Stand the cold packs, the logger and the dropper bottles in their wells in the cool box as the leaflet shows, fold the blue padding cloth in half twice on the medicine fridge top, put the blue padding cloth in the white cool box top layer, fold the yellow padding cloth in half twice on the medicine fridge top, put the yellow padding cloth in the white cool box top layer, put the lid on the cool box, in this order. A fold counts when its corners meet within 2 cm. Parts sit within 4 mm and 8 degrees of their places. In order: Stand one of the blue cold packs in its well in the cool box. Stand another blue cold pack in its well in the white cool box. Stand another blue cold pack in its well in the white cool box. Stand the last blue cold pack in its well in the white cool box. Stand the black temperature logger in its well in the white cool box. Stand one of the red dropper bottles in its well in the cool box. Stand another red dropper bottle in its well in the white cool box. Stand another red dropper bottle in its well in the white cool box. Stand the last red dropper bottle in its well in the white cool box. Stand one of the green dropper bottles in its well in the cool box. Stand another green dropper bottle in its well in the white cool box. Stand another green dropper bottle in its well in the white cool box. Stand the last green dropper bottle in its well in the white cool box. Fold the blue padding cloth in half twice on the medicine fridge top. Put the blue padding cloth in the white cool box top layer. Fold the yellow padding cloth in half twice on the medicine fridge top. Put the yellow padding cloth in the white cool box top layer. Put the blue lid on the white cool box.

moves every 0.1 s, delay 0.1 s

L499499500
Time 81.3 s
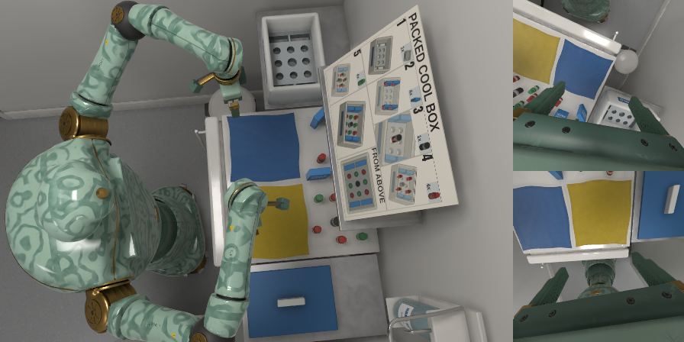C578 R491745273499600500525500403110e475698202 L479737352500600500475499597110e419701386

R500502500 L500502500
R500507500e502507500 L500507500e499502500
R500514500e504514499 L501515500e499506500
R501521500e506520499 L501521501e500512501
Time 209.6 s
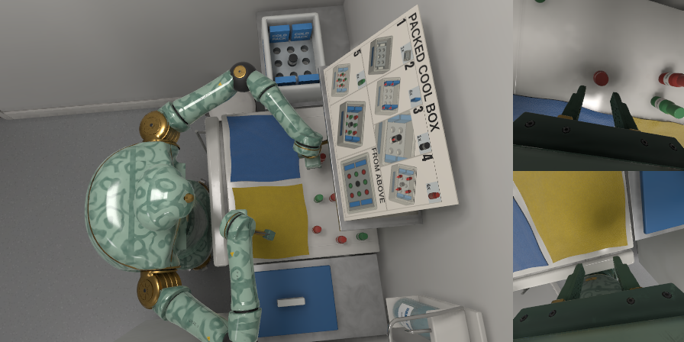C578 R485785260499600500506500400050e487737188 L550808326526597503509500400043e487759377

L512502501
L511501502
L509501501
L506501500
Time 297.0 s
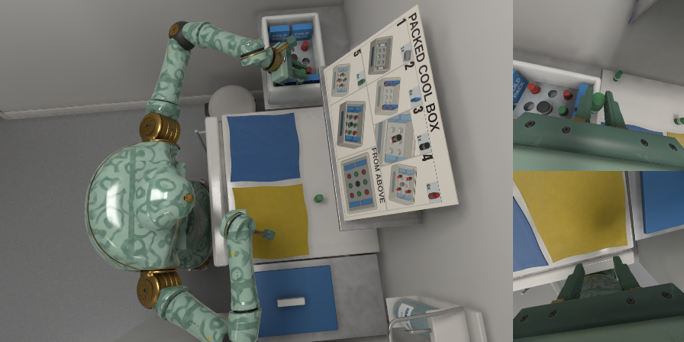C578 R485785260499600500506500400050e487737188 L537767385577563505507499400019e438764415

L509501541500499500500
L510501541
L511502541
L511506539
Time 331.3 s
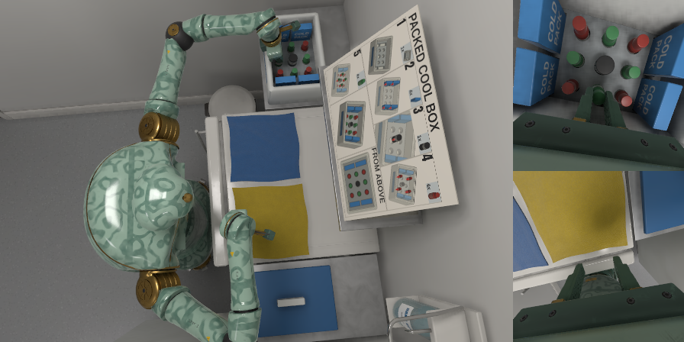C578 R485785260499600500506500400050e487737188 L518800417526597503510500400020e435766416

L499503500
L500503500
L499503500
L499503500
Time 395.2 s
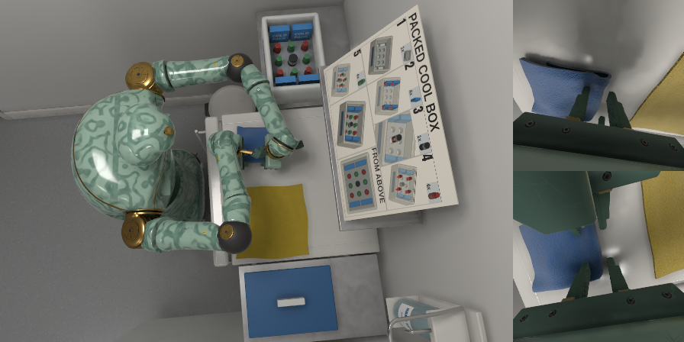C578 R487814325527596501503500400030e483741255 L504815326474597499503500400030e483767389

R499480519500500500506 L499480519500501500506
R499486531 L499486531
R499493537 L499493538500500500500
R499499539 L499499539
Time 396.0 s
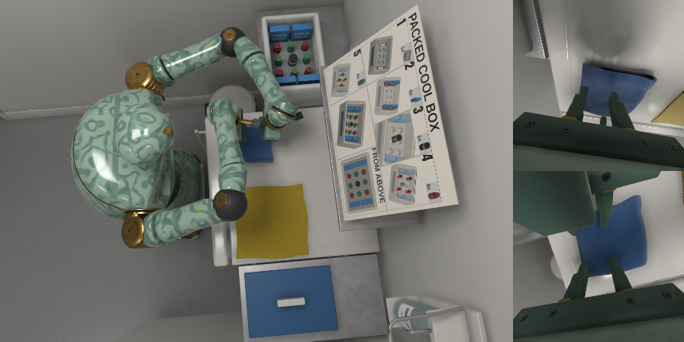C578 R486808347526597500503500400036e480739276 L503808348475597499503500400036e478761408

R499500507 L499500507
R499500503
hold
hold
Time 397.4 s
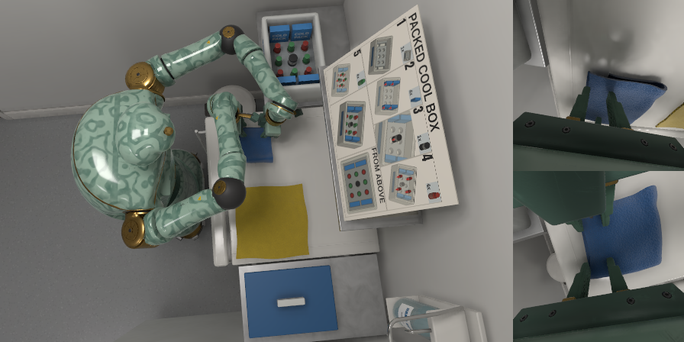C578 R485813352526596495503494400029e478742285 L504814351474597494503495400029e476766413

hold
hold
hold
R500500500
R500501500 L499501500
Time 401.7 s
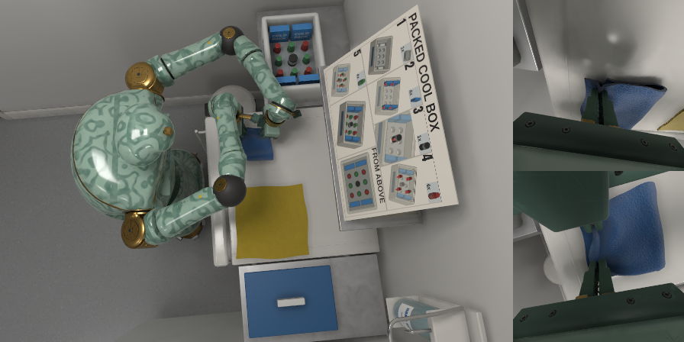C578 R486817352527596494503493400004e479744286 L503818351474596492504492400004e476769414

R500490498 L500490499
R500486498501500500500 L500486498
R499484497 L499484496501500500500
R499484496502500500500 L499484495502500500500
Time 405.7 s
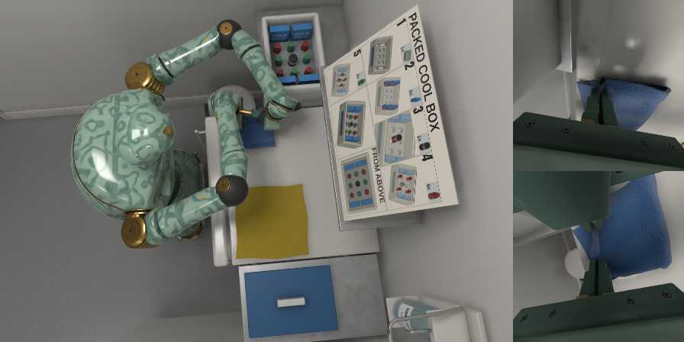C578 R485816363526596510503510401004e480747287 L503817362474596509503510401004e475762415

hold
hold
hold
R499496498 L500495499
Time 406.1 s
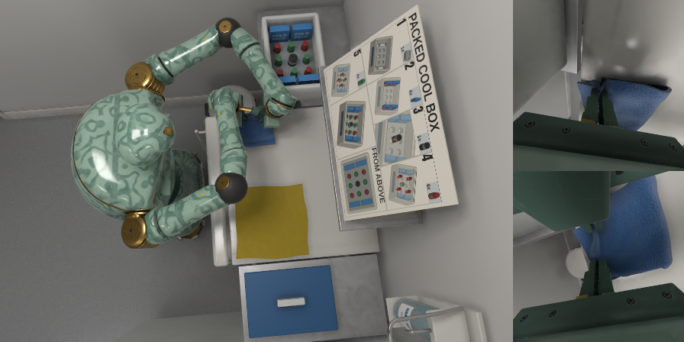C578 R485816365526596511503510401004e480747289 L503817364474596509503510401004e474762417

R499491496 L500490497
R499485494 L499484494
R499481493 L499480492
R499479491 L499479491
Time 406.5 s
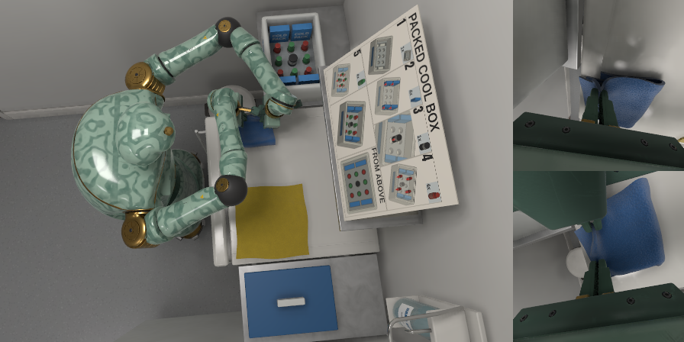C578 R485812363526596511503510401004e479745287 L503812362474596509503510401004e474759415

R499479490 L499480490
R499480489 L499480489
R500481488 L499481487
R500482486 L499482486
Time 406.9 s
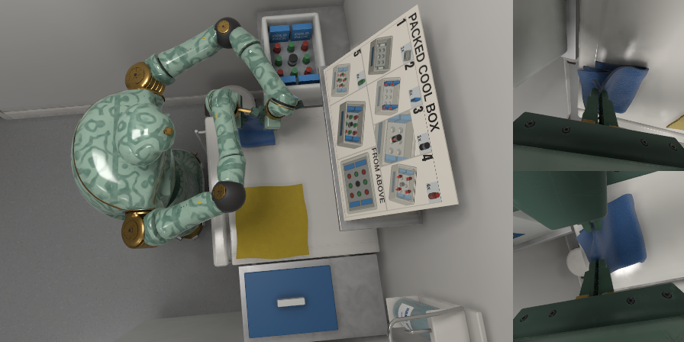C578 R485804359527596511503511401004e479740282 L503804359474596509503510401004e475754412

R500483485 L500483485
R500484484500501500500 L500484484
R499486483 L499485483
R499487482 L499487482
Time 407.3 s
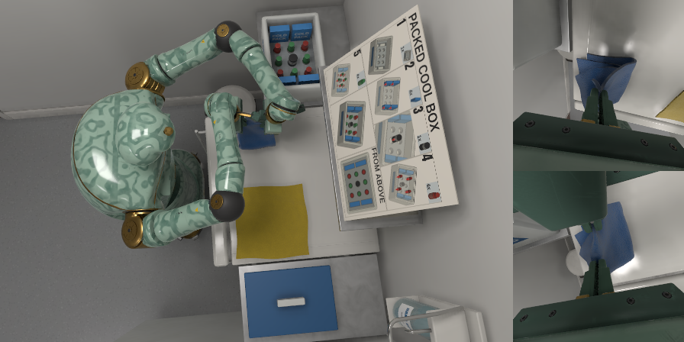C578 R486796352527596511502511401004e478736275 L503797352474596509503510401004e475750406

R499488481 L500489481
R500491480 L500491480
R500493479e502500479 L500493479
R500495478e502501479 L499495479
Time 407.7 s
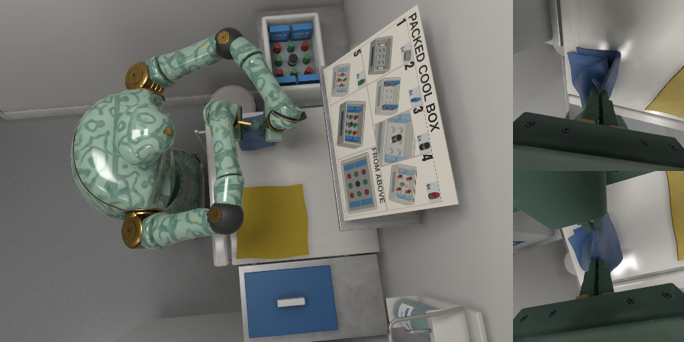C578 R486792344527596511502511401004e478733267 L503792343473596509503510401004e477747398

R500497478 L499497478
R499501479 L500500478
R499503479501500501500 L500503479501500499500
R499506479502500501500 L500506480502500499500
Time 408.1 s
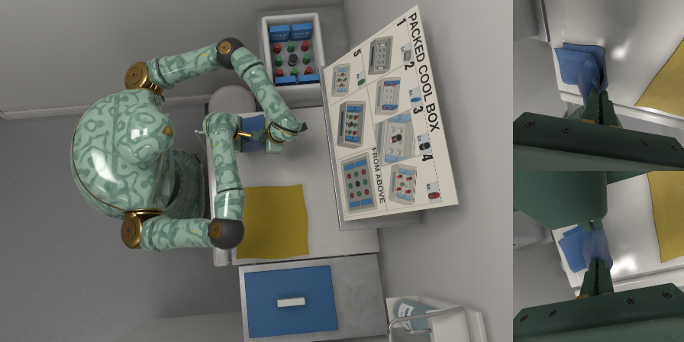C578 R486792335527596511502511401004e478733258 L504792334474596509503510401004e478746389

R499508480502500500500 L499508480502500500500
R499509481502500500500 L499510480502500500500
R499510482502500500500 L499510481502500499500e503509480
R499511482502500500500 L500511482502500499500
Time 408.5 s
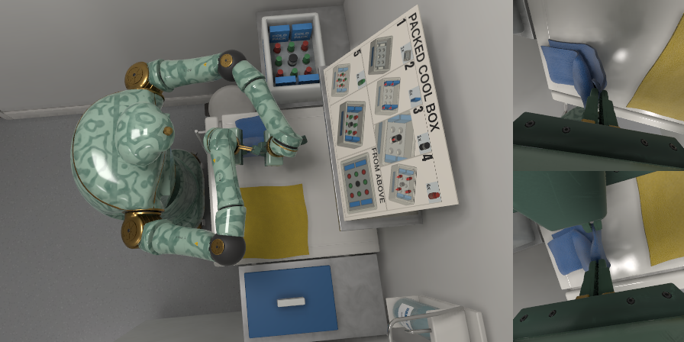C578 R486795327526595514502514401004e479736248 L504795326474596512503513401004e479748380

R499513482 L500512483502500500500
R499514483501500500500 L499514484
R499515485502500500500 L499515485501500500500
R499515486 L499516486501500499500
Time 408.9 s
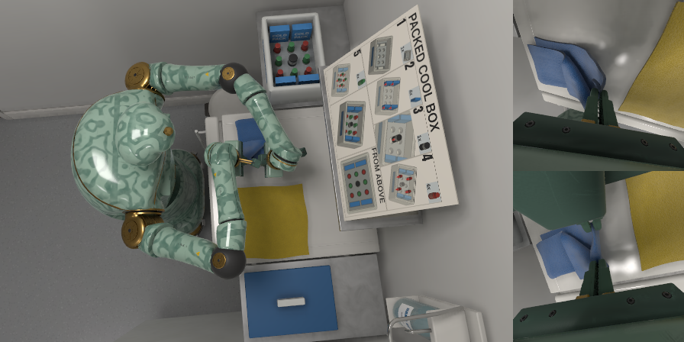C578 R486801319526595516502516401004e479740240 L504801319474595514503516401004e480752372

R499516487501500501500 L500516486502500499500
R499515488501500500500 L499514488
R499513490501500500500 L499513490501500500500
R500509492501500500500 L500509493
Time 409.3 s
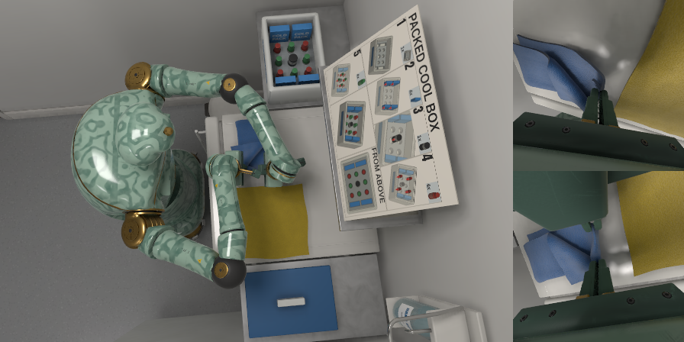C578 R487808314526595518502518402004e479745233 L504808313474595516504518402004e480756366

R499506495 L500506495
hold
R499500500
L499499500
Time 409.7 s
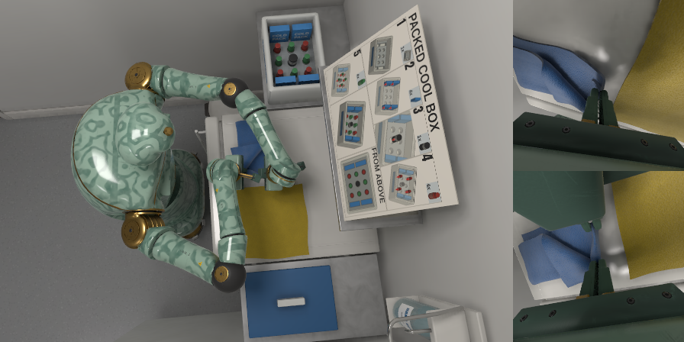C578 R487810312526595519502519402004e479747230 L504810311474595516504518402004e480758363

hold
L499500500501500500500
hold
R499500500500500500513 L500499500500500500512
R500499500500499500500 L500499499500500500500
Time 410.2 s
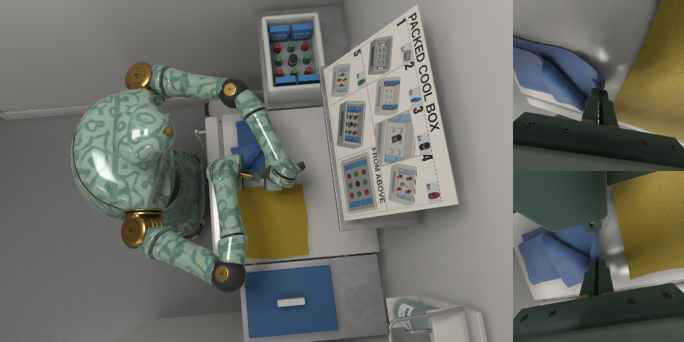C578 R487810312526595519502519402004e479747230 L504810311474595517504518402004e480758363

R500499499499499500514 L499499498500500500514
R500499496498500500500 L499499495498500500500
R499499494496500500508 L499499494495500500508
R499499493494500500500 L500499494494500500500
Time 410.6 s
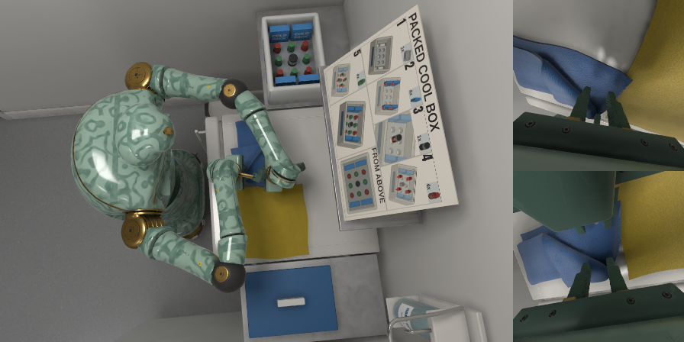C578 R487810312526595518503518402028e479746230 L504810311474595517503518402028e480758362

R500497494493500499500 L500498495493500500500
R500495495492500499500 L499496496493500500500
R499491498492500500500 L499491498492500500500
R499486501493500500500 L499485500492500500500
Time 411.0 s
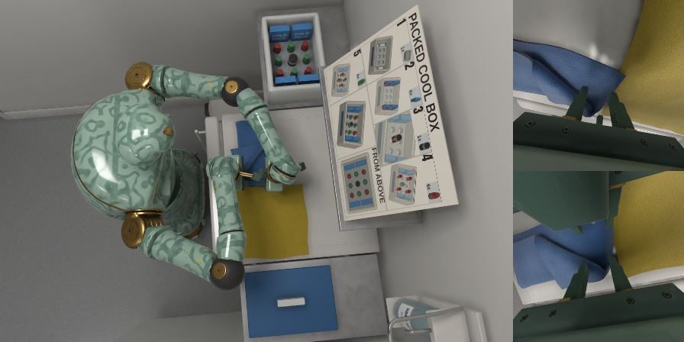C578 R487809309527596508503508400036e478743233 L504809308474596507503508400036e481760366

R499482505494500500500 L500481504493500500500
R500480508494500500500 L499480508495500500500
R500484509496500500500 L499485509496500500500
R499492505498500500500
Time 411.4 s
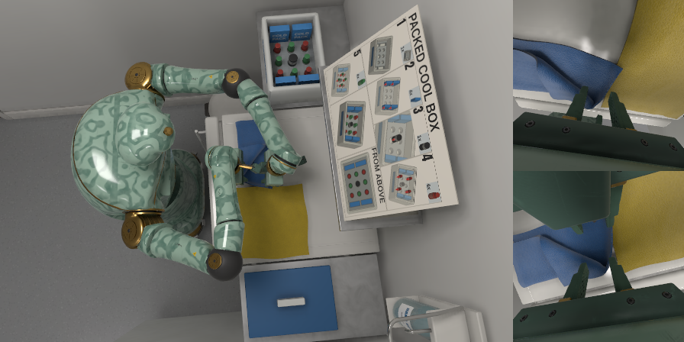C578 R487802310527596499503498400036e477736240 L504802309474597497503498400036e482758372

L500498501
R500500499
hold
R499501502500500500496 L499500504500500500494
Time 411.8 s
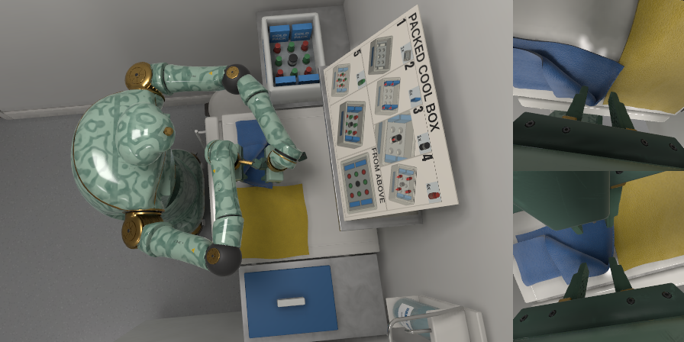C578 R487800312526596498503497400036e476734242 L504801311474597495503496400036e482757374

R498502505 L499501511501500499500
R497503507 L499502520501500498500
R496503509500499501500 L500502527501500497500
R495504511501499501500 L500502531501499497500
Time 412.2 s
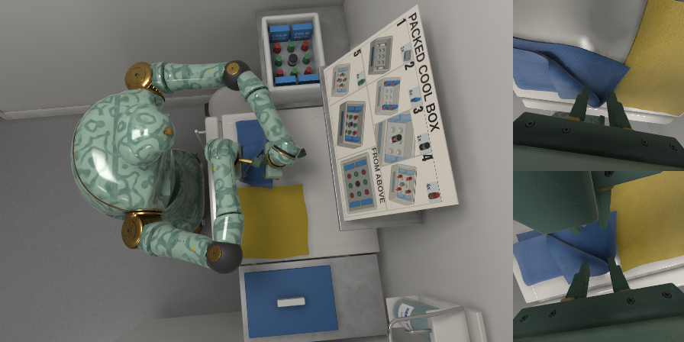C578 R486801313526596498503497400032e477735244 L504801314475597496503497400030e482757379

R495506512501499501500 L500502532501499497500
R494507513501499501500 L499503533502500497500e498505531
R494506515 L499503533502500496500e496503531
R494506515501499501500 L499503532501500497500
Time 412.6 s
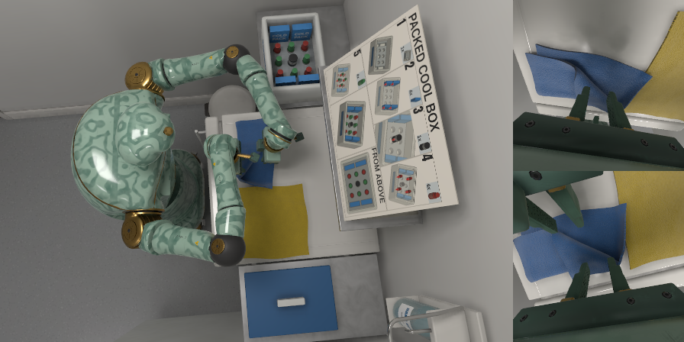C578 R484804318525597499505497400032e479736248 L504802328480598497504498400030e481758393

R494506514501498501500 L499503532501500497500
R494506513501498501500 L498505531501500496500
R495506513501499501500 L497506531501500493500
R495505512501499501500 L496508530500500491500
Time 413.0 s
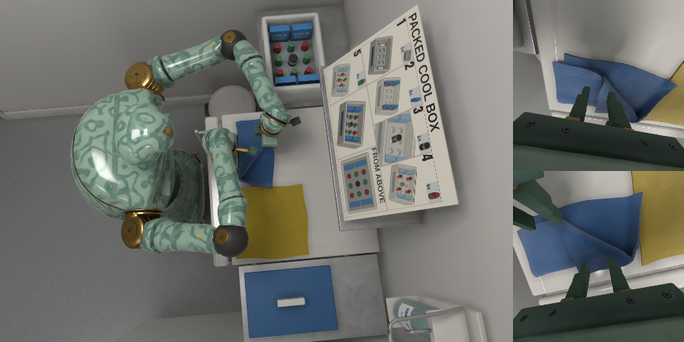C578 R482807324523597500507499400032e481738254 L503804342486599499504499400030e478759406

R495505511 L495509529499500490500
R496504510500499501500 L495509527499500490500
R497503508 L495509525499499491500
R497502505 L496507519499499493500
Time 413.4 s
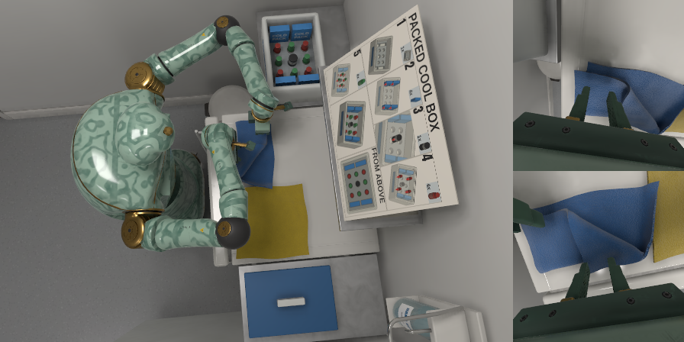C578 R480809328522598501508499400032e482739259 L502808353498600498504498400030e472762420

R498502504501499500500 L497505513500500495500
R498501503 L498502508500500497500
hold
hold
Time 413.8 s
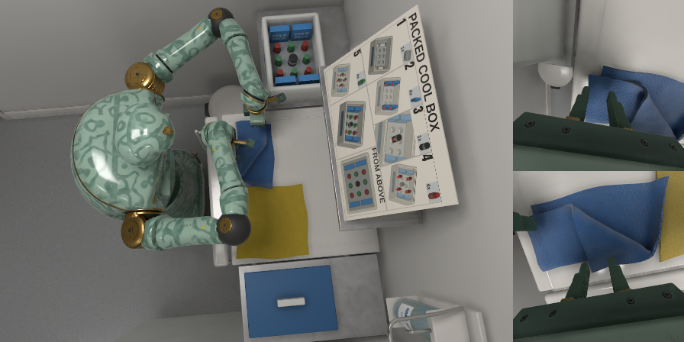C578 R479810331521598502509500400032e482740260 L500811360508600497504497400030e468764427

hold
hold
hold
R499502500 L500502500
R499506499 L501505499
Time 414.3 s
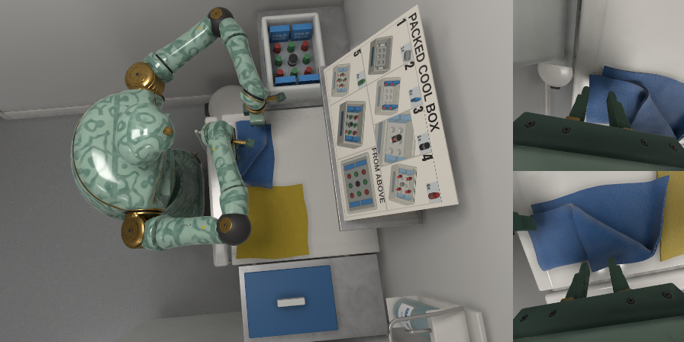C578 R479810331521598502509500400032e482740261 L500811361508600497505497400030e467764428

R499509499500500501500 L502509499
R498510500 L503510499500501499500
R498510500 L503509499
R498509500 L502508499
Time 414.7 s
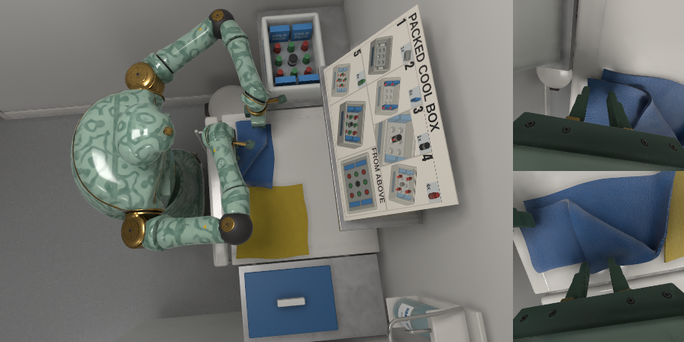C578 R479814331520598502509500400032e483742261 L501815360509600497504497400030e468766427

R499506499 L501506499
R499504499 L501504499
hold
R499500500500500500497
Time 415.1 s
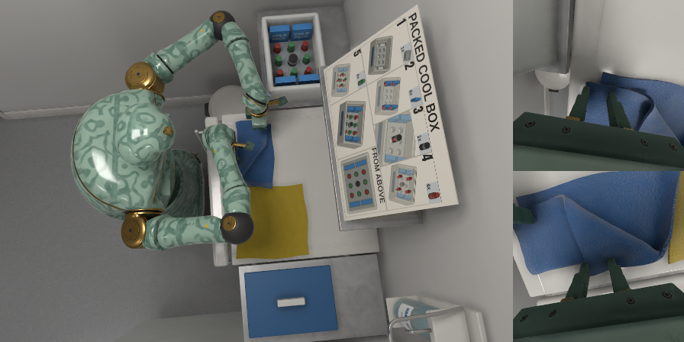C578 R479816331520598502509500400032e484744261 L502817360509600497504497400030e468768427

hold
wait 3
R500500500
R500501500500500500503 L500501500
R500501500 L500502500
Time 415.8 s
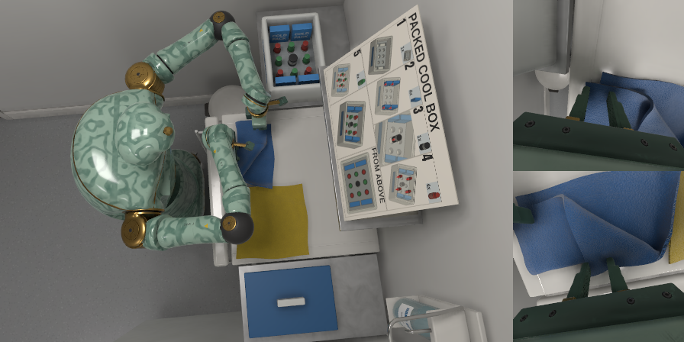C578 R479817331520598502509500400029e484744261 L502817360509600497504497400030e468768427

R500501500 L500502500
R500501500500500500497 L499502500
R500502500 L499502500
R500502500 L500502500
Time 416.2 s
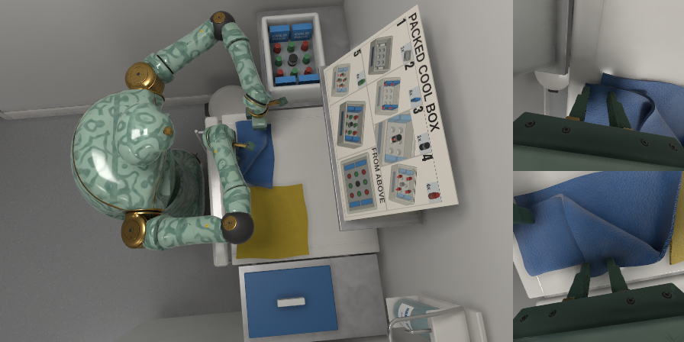C578 R479817331520598502509500400029e484744261 L502818360509600497504497400030e468768427

L500502499
R500501500 L499502499
hold
R499501500500500500503 L499501500
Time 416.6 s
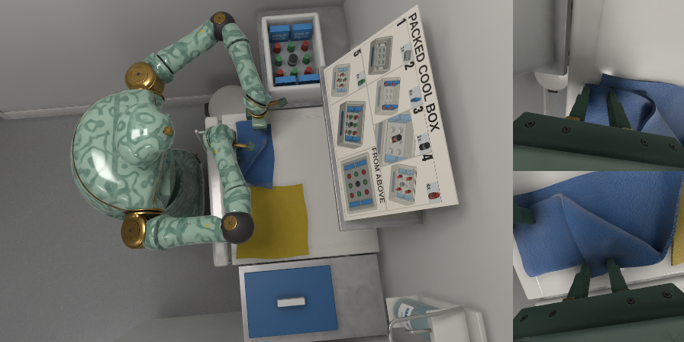C578 R479818331520598502509500400029e484745262 L502819360509600497504497400030e469769427

R499501500500500500503 L500501500
R500501500500500500492 L500502500501500500494
R500501500
hold
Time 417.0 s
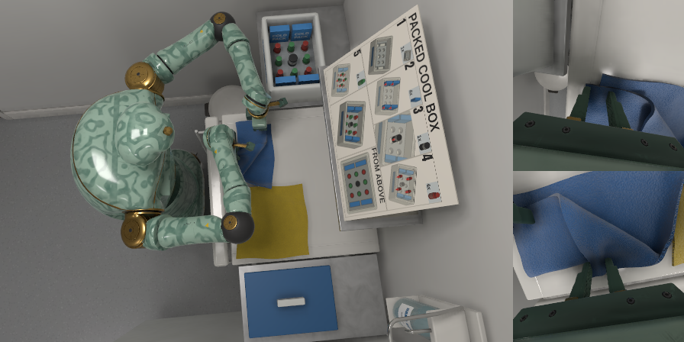C578 R479818331520598502509500400024e484745262 L502819360509600497504497400029e469769427

R500501500
R500501500500500500496 L499501501500500500495
L499502501
R500501500
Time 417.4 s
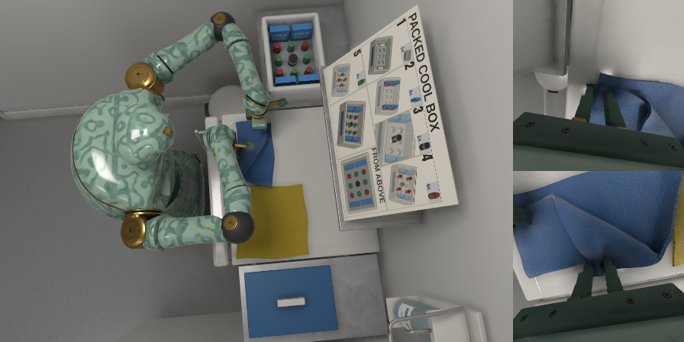C578 R479819331520598502509500400021e485745262 L502819360509600497504497400020e469769427

hold
R500501500500500500494 L499502500500500501495
R500502500
hold
L500502501501500500500
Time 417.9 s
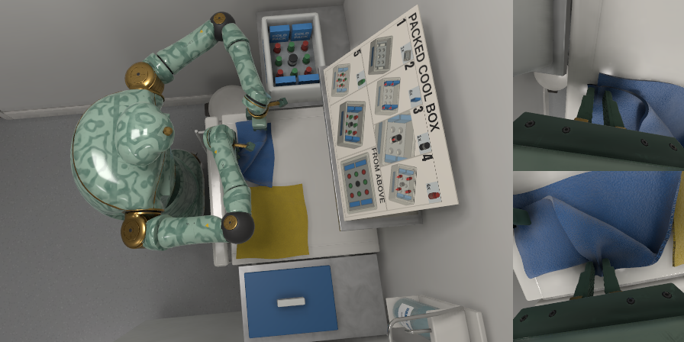C578 R479819331520598502509500400016e485745262 L502819360509600497504496400016e469769427

R500501500500500500492 L500502501501500500492
R500501500500500500492 L499502500500500500492
L499502500500500500495
hold
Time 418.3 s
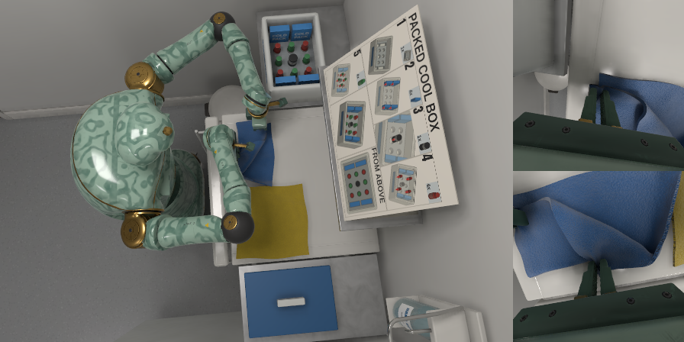C578 R479819331521598502509500400008e485745262 L502819360509600497504497400008e469769427

L500502500
hold
R500502499
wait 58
R500500500 L500499500
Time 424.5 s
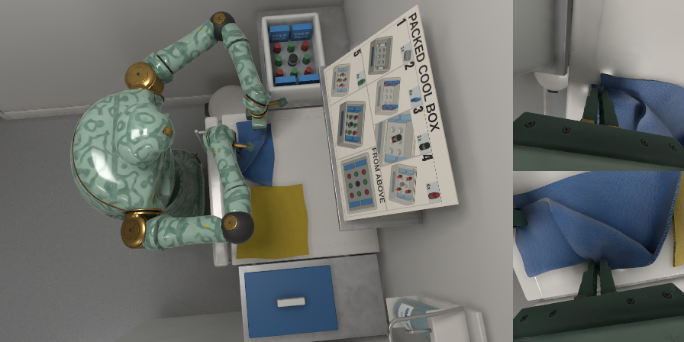C578 R479819331521598502509500400007e485745262 L502819360509600497504497400005e469769427

R500497500 L500496500
R500495499 L500494500500500500490
R500492499 L499492500
R499491500 L499491500
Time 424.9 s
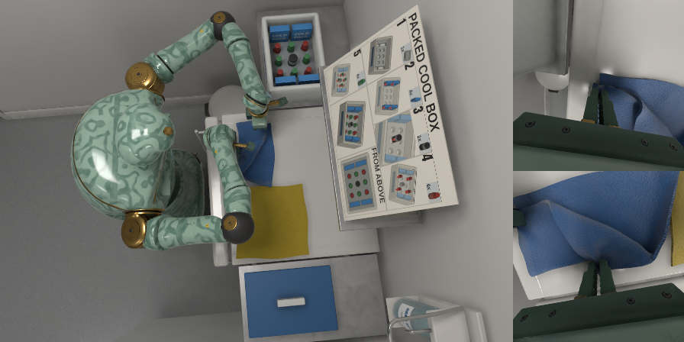C578 R479818331520598502509500400007e484745261 L502818360509600497504497400004e469768427

R499490500 L500490500
R499490500 L500490500
R500492500 L499492499
R500495500 L499495499
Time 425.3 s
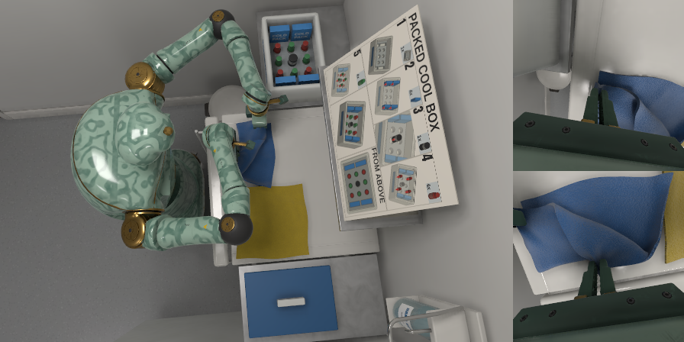C578 R479813331520598502509500400007e483742261 L502813360509600497504497400004e468766427

hold
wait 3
R499499499 L499499500
R500495496 L497495501
R502489493 L495489501
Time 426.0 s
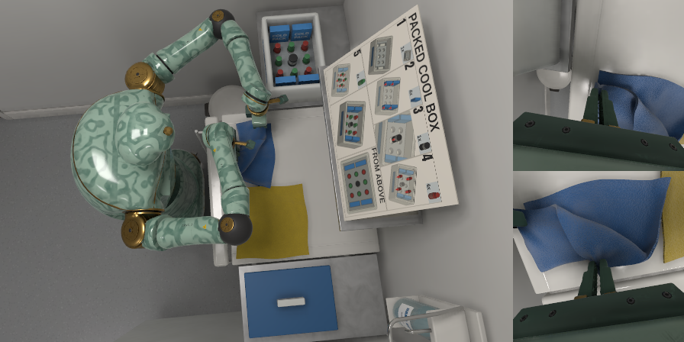C578 R479813331520598502509500400007e483742261 L502813360509600497504497400004e468765427

R504484488 L493484500
R505480485 L492482500
R505478484 L491480500
R505478484 L490479501
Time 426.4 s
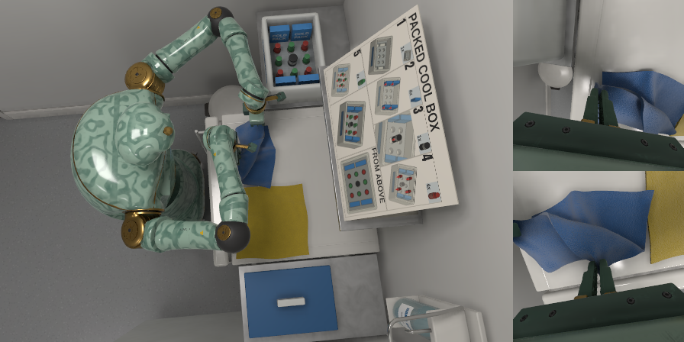C578 R481807326521598502509500400007e481739255 L500807360510599497504496400004e467762427

R506478484 L491478501
R508478485 L492478501
R509478487 L494477501501500500500
R510478487 L495477501
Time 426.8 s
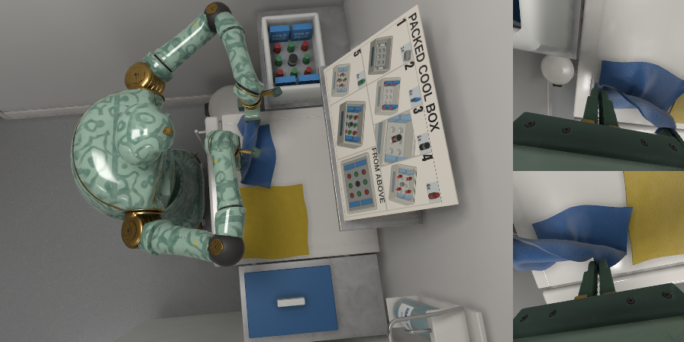C578 R484797320520598502509500400006e478735247 L496798360510599497504497400004e466757427

R511478488499501500500 L497477501501499499500
R512478489 L499477500
R513478490 L501476501501498498500
R514478490 L503476501501498497500
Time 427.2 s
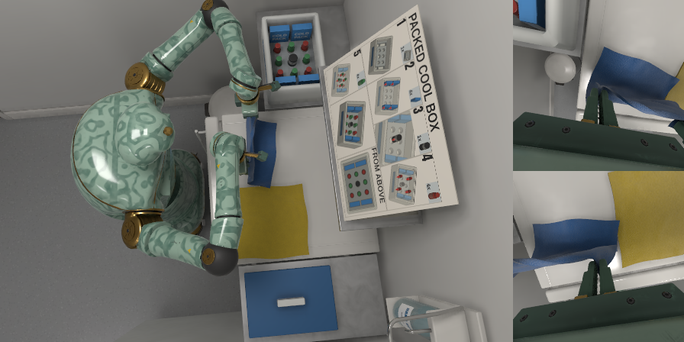C578 R489788315520598502509500400007e474731241 L495788360511599498505497400004e464751426

R515478491 L504477502502498497500
R515478491 L505478502502498498500
R515479491 L506478502502498498500
R515479491 L508478502502498498500
